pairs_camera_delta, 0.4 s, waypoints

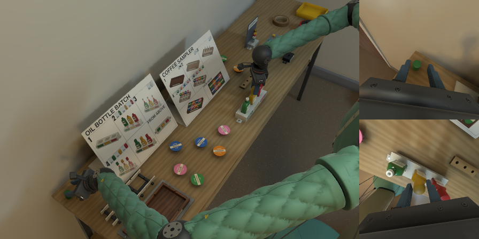R 363 -147 1647, 1 65 76, -8 -75 65, 36. L -433 276 1355, -77 27 58, 22 -74 64, 44. Base. Camera 1270, -1 -66 -75

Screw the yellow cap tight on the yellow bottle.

R: position x=+0 y=+0 z=+0 rotation rx=+0.0 ry=+0.0 rz=-0.1 grip=-36 | L: position x=+0 y=+0 z=+0 | base forward=+0 left=+0 turn_left=+0.0
